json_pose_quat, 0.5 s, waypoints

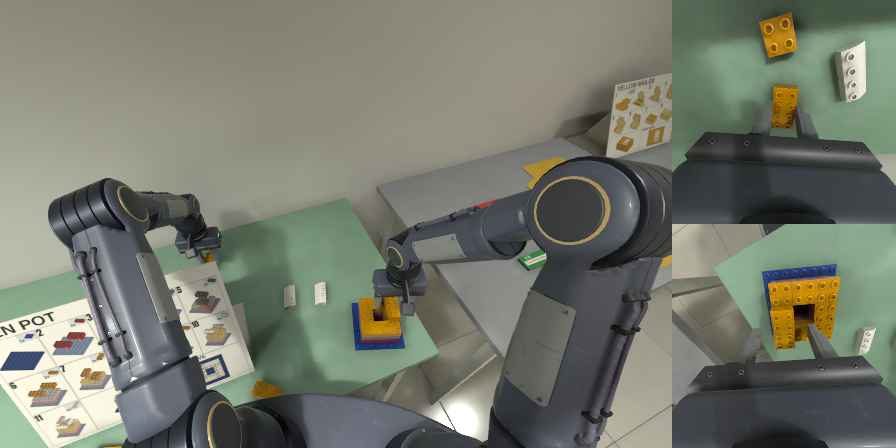R 400 -97 96, 0 0 -100, -14 99 0, 66. L 526 452 21, 0 0 -100, -30 95 0, 31. Base. Camera 52 10 759, 67 7 -74, 10 -99 0
{"right": {"position": [0.400, -0.097, 0.096], "rotation": [0.002, 0.073, -0.997, 0.002], "gripper": 0.066}, "left": {"position": [0.526, 0.452, 0.021], "rotation": [0.002, 0.150, -0.989, 0.001], "gripper": 0.031}, "base": [0.000, 0.000, 0.000]}

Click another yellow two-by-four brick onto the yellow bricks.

{"right": {"position": [0.353, -0.185, 0.121], "rotation": [0.000, 0.049, -0.999, 0.002]}, "left": {"position": [0.522, 0.421, 0.080], "rotation": [-0.002, 0.146, -0.989, 0.002], "gripper": 0.000}}
